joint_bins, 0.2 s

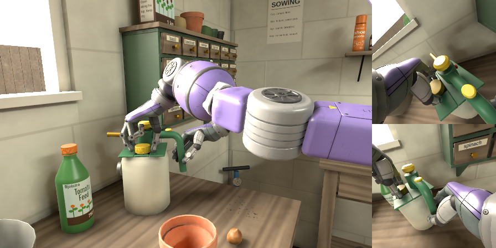R joints 94 13 -55 84 -148 66 -89, 674 78 142, 22 67 -71, 95 -32 0, 24, tips 15 27 125, 21 66 126, 4 67 125, -12 67 122. L joints 123 21 -76 54 -128 80 -127, 736 180 197, 6 2 -100, -92 -38 -6, 43, tips 15 -15 125, 23 -73 126, 7 -73 126, -10 -42 56. Torso joints 399. Camera 301 669 388, 50 -84 -20, -86 -51 -2

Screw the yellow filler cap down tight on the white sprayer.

128 128 128 128 128 128 128 63 128 128 128 128 128 128 128 128 128 128 128 128 131 110 122 106 116 148 173 127 128 127 128 128 127 128 128 127 128 127 129 129 128
